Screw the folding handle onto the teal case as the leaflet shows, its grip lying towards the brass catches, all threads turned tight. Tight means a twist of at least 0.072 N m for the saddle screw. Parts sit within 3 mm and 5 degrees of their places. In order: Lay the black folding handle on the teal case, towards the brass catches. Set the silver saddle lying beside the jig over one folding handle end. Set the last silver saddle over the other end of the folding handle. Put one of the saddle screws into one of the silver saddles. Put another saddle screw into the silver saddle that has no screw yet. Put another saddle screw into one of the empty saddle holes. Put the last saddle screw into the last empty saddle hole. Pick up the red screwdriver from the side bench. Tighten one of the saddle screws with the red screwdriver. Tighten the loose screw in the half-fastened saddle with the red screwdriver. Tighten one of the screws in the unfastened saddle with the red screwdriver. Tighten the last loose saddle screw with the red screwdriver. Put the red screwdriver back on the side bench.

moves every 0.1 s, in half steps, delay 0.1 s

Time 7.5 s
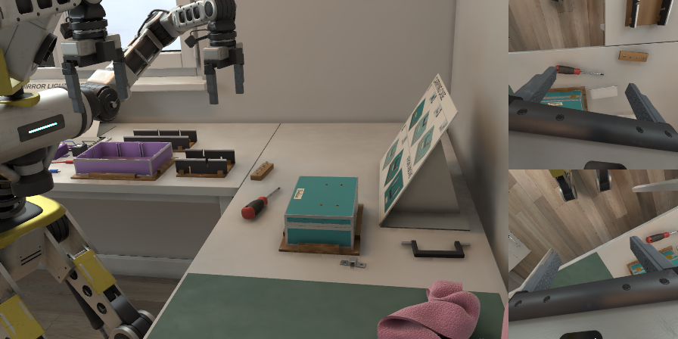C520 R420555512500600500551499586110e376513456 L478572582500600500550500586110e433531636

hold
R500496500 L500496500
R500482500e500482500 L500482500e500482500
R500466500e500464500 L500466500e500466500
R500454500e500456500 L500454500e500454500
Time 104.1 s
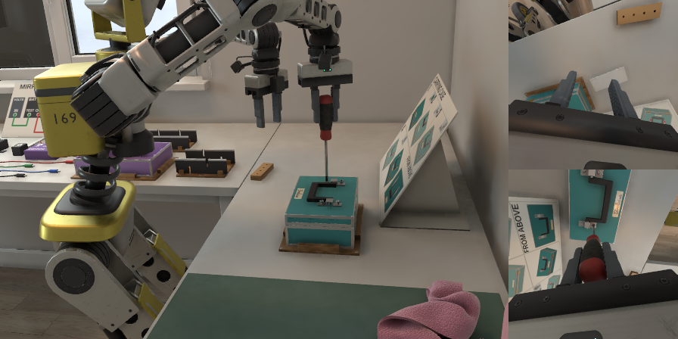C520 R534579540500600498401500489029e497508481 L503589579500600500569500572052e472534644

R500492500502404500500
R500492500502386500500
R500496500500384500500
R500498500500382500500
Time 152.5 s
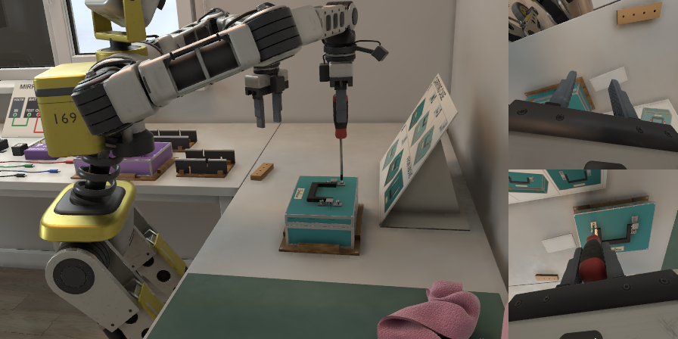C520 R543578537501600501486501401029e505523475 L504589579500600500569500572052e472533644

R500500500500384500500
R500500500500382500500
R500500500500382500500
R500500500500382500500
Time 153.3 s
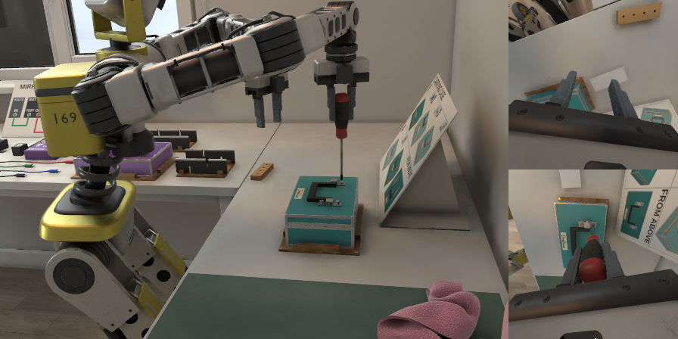C520 R543578537500600501599500515029e506528475 L504589579500600500569500572052e472533644

R500498500500382500500
R500500500500382500500
R498502500500382500500
R498502500500382500500
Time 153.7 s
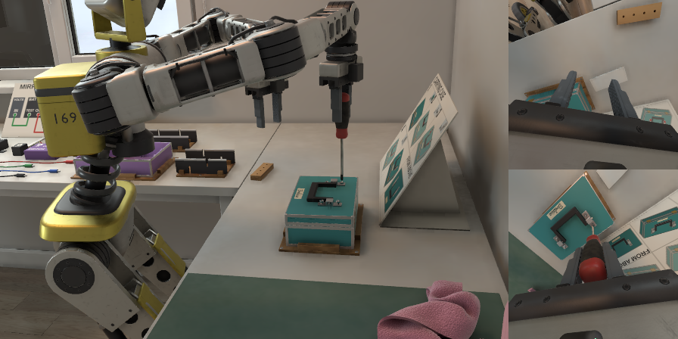C520 R543578537499600500551500586029e506530476 L504589579500600500569500572052e472533644

R500504500498390500500
R500508500498432500500
R500510500500482500500
R500506500500540500500
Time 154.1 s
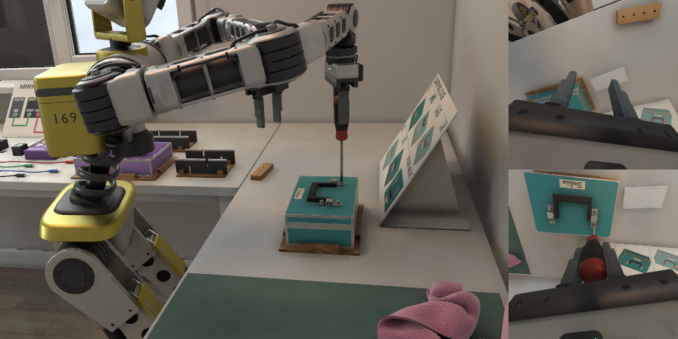C520 R543579537500600499491501600029e507532476 L504589579500600500569500572052e472533644

R500504500500584500500
R500504500500604500500
R500504500500610500500
R502504500500610500500
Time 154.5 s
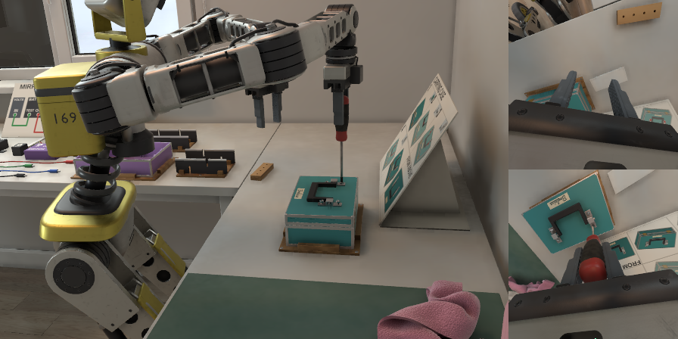C520 R543579537499600500549500587029e507531476 L503589579500600500569500572052e472533644

R502504500500610500500e498490500
R500504500500610500500
R500504500500608500500
R500504500500608500500
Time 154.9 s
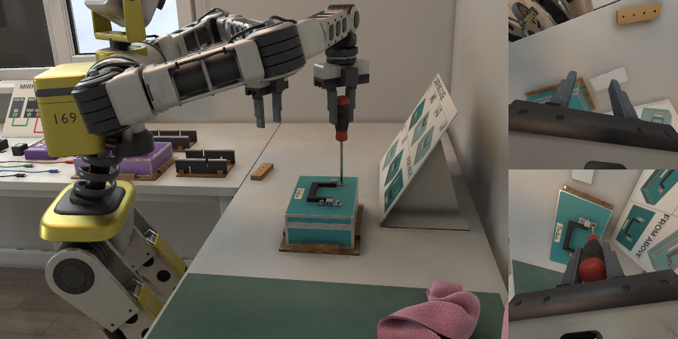C520 R543579537499600500597501525029e506530476 L503589579500600500569500572052e472533644

R500504500500610500500
R500504500500610500500
R500504500502610500500
R500504500502610500500
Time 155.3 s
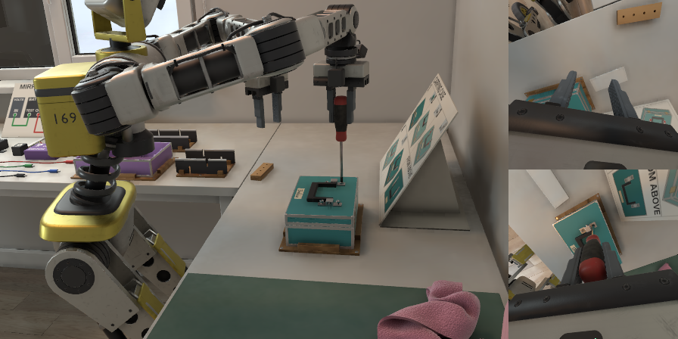C520 R543579537500600501585501447029e506528475 L503589579500600500569500572052e472533644

R500504500500608500500
R500504500500608500500e496484500
R500504500500602500500
R500504500500566500500
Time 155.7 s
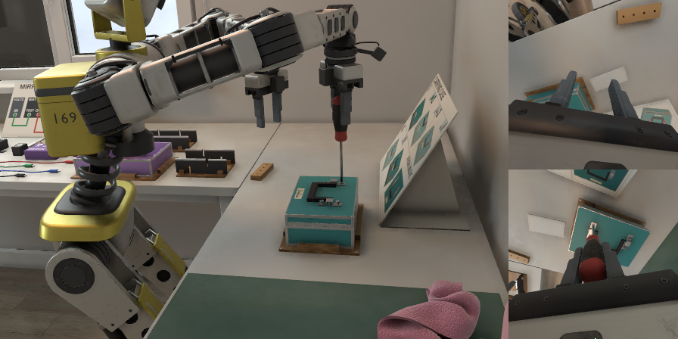C520 R543579537500600501531501405029e505526475 L504589579500600500569500572052e472533644

R500504500500526500500
hold
hold
R500504500500530500500
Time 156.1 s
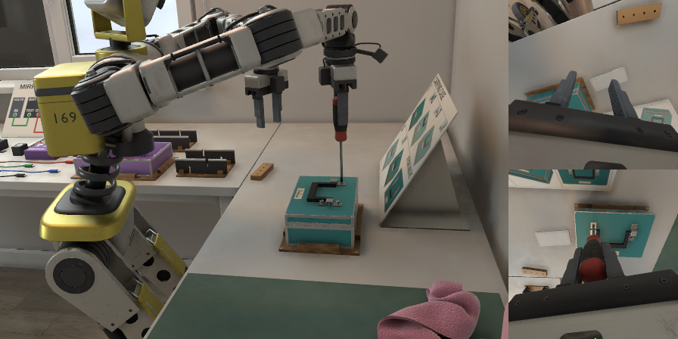C520 R543579537501600501503501400029e505524475 L503589579500600500569500572052e472533644

R500504500500560500500
R500504500500572500500
R500504500500568500500
R500504500500544500500
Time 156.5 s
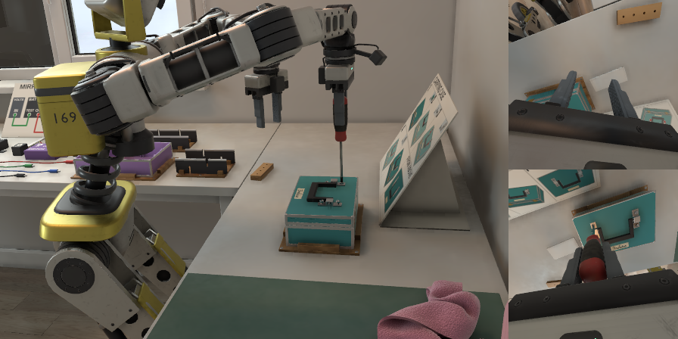C520 R543579537501600500465501406029e505523475 L503589579500600500569500572052e472533644

R500504500500520500500
hold
hold
R500504500500538500500
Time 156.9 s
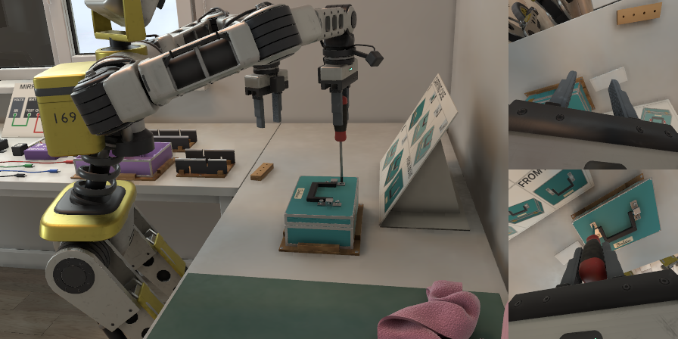C520 R542579537501600500453501412029e504523475 L503589579500600500569500572052e472533644

R500504500500566500500
R500504500500552500500
R502504500
hold
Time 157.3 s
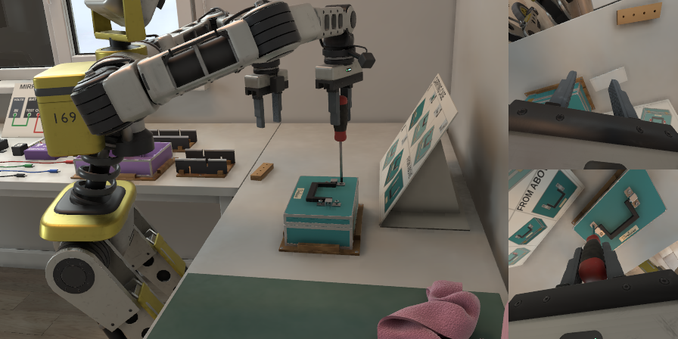C520 R542579537501600500429501429029e504522476 L503589579500600500569500572052e472533644

hold
R502502500500492500500
R502498500500480500500
R500490500500482500500
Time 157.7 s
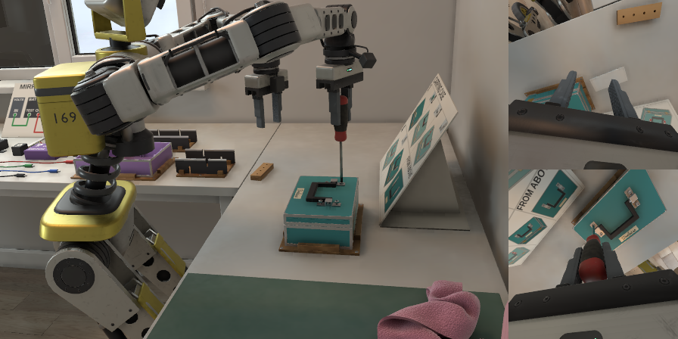C520 R543579537501600500432500427029e504522476 L503589579500600500569500572052e472533644

R500482500500490500500
R498480496500480500500
R498484492500458500500
R498486484500430500500
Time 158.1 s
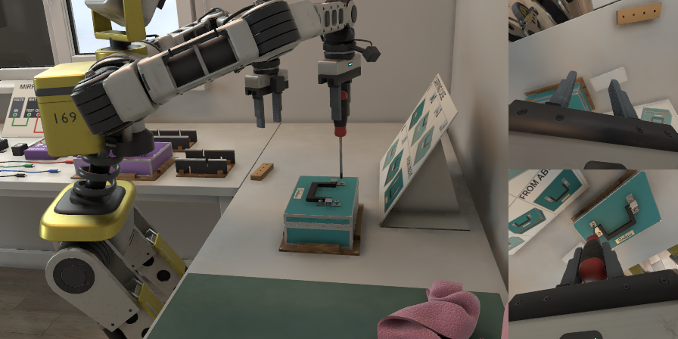C520 R542576537501600500444500417029e504521476 L504589579500600500569500572052e472533644

R496486482500408500500
R495486480500396500500
R495484478498392500500
R493486478498392500500
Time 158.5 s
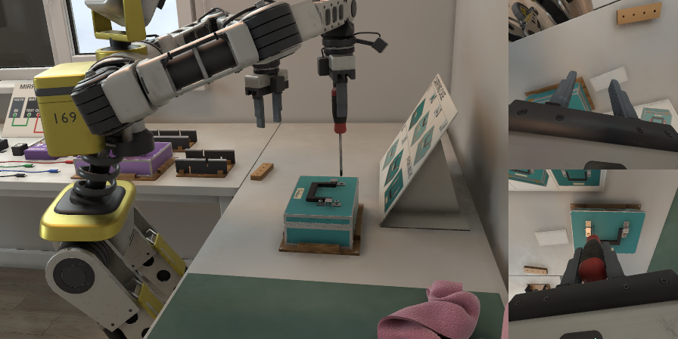C520 R542573533501600500510500401029e504522471 L504589579500600500569500572052e472533644

R493488476498392502500
R493490476498390502500
R495494476500390502500e497502474
R493496476500390502500
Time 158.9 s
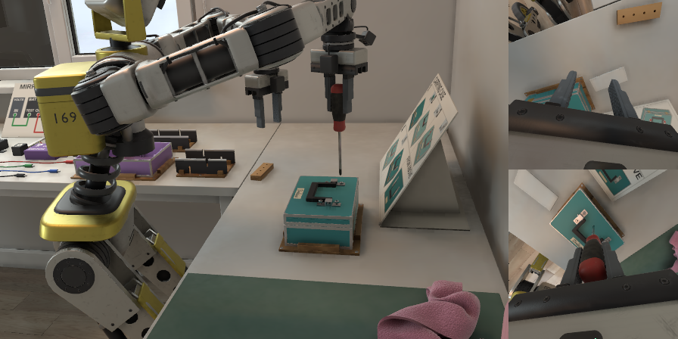C520 R540571528501600500579499439029e504523466 L504589579500600500569500572052e472533644

R493496474500392500500
R493498474498392500500
R493500474498390502500
R495502476500390502500
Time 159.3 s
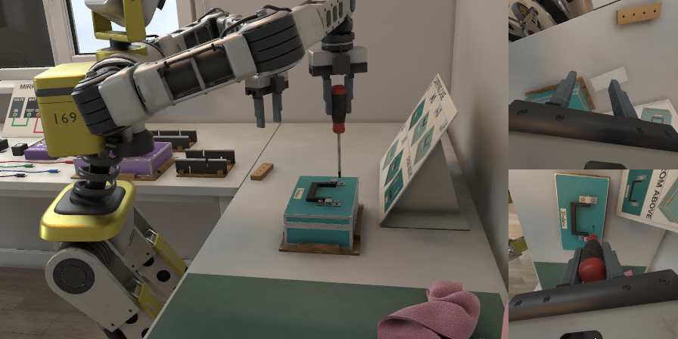C520 R539570522501600499599500516029e504524460 L504589579500600500569500572052e472533644

R493504476500390502500
R493504474500390500500
R493506474500390500500
R493510476498392502500
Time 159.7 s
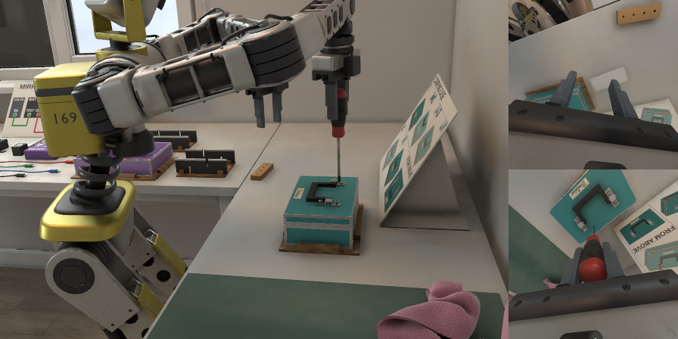C520 R537571517500600500556500583029e504528455 L504589579500600500569500572052e472533644

R495512476498392502500
R495512478500392502500e495510478
R495512478500394502500e493508476
R496510482500408500500
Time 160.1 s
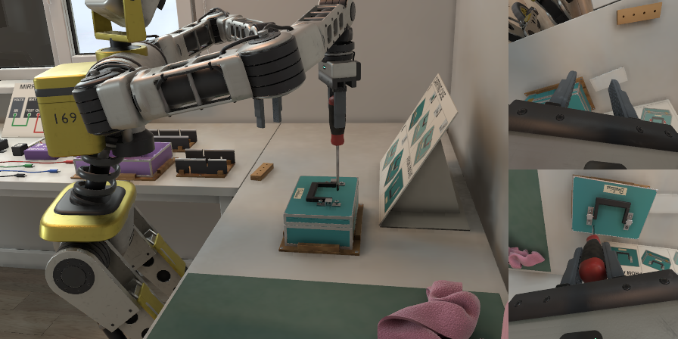C520 R536574512500600500479500598029e503531450 L504589579500600500569500572052e472533644

R496508486500426500500
R498504492500458500500
R500502496500486500500
hold
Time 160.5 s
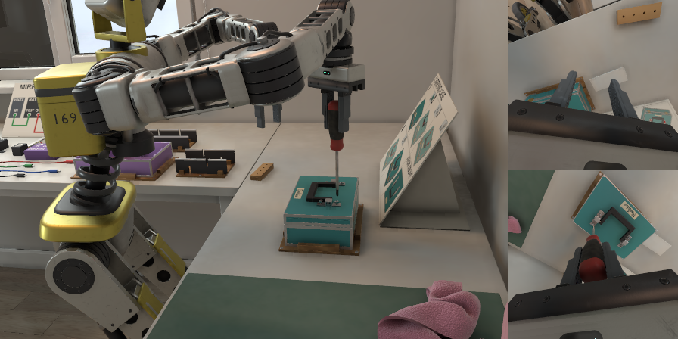C520 R536575509500600500439500579029e503533447 L504589579500600500569500572052e472533644

hold
R498506502498498502500
R498512502498496502500
R498516502
R500514500500506500500
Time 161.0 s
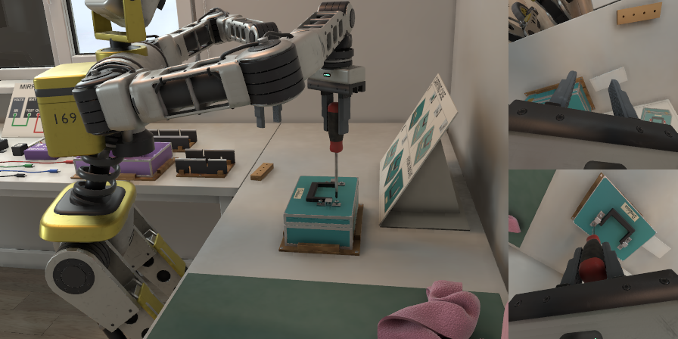C520 R535577509499600499437500578029e503534447 L504589579500600500569500572052e472533644

R500510500502550500500
R500506500502594500500
R500504500500616500500
R500504500500620500500
